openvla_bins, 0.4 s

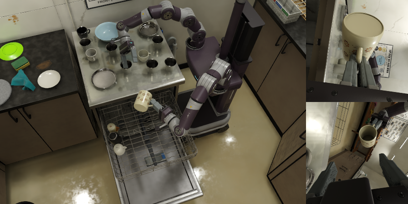R -134 -225 1594, 21 97 -11, 60 -22 -77, 94. L 0 3 1515, -67 -64 38, 3 -53 -85, 10. Base. Camera 2241, 0 -53 -85

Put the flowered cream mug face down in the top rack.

85 77 171 148 83 157 255 90 161 164 69 127 127 0 128 128 128
